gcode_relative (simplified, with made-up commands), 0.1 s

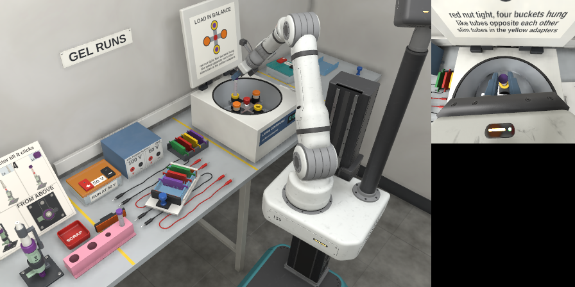R -302 -561 255, 0 -64 -77, -100 -1 1, 20. Base. Camera 961 316 1117, -61 -48 -63, -62 78 0

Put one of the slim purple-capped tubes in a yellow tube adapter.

G91 G1 X0.8 Y0.7 Z-13.6 A0.0 B0.0 C0.0 S17.9
